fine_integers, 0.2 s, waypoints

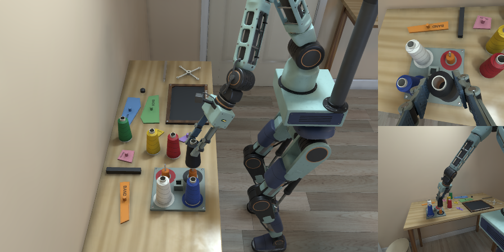R 435 308 178, 50 18 -85, 33 -94 0, 45. Base. Camera 446 1174 1057, 1 -74 -67, -100 -1 1
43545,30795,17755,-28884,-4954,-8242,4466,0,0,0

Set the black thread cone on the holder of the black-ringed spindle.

43553,30861,16881,-28885,-4948,-8250,3500,5,61,5
